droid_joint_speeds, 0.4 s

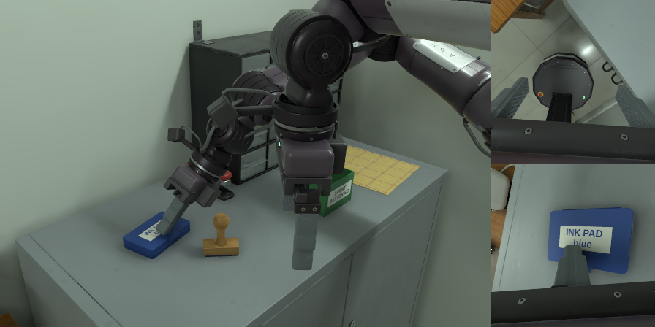R joints -51 128 38 97 -33 5 164, 638 -285 36, 56 20 -80, -33 -83 -44, 0. L joints 135 1 -106 82 -84 47 167, 441 -49 192, 0 0 -100, 0 -100 0, 110. Torso joints 650. Camera 512 392 482, -2 -90 -43, -100 2 2

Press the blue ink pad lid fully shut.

[0.23, -0.01, 0.00, 0.08, -0.20, 0.08, -0.03, 1.00, 0.00, 0.01, 0.01, 0.02, 0.00, 0.00, 0.01, 0.00, 0.000]
